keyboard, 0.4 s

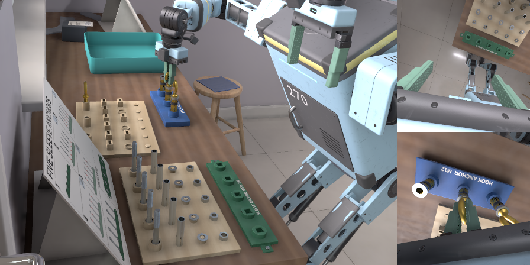R -48 574 1438, -1 100 0, 72 1 -70, 10. L 235 270 795, 0 100 0, -41 0 91, 110. Base. Camera 689, 4 47 88, 100 -9 0

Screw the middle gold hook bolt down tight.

R> r1 q16 z42
